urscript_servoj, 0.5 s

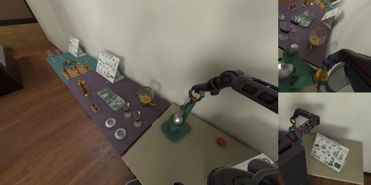R joints 53 91 -55 98 97 -57 -13, 429 -432 298, -9 -3 -100, 95 31 -9, 24, tips 11 20 104, 20 57 105, 5 56 105, -8 33 49, -17 33 45. Torso joints 783. Base. Head -14 43. Camera 131 -24 709, 71 -18 -68, -25 -97 0
servoj([0.9206, 1.5867, -0.9606, 1.7120, 1.6923, -0.9885, -0.2265])
rq_move(179)
set_thumb([0.011, 0.020, 0.104])
set_index([0.020, 0.057, 0.105])
set_middle([0.005, 0.056, 0.105])
set_ring([-0.008, 0.033, 0.049])
set_little([-0.017, 0.033, 0.045])
set_torso([0.783])
set_base([0.000, 0.000, 0.0000])
set_head([-0.2498, 0.7499])

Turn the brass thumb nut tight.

servoj([0.8983, 1.5493, -0.9199, 1.9612, 1.0623, -1.2764, 1.0850])
rq_move(228)
set_thumb([0.014, 0.035, 0.101])
set_index([0.019, 0.049, 0.103])
set_middle([0.004, 0.048, 0.102])
set_ring([-0.009, 0.034, 0.048])
set_little([-0.018, 0.034, 0.043])
set_base([0.000, 0.000, -0.0003])
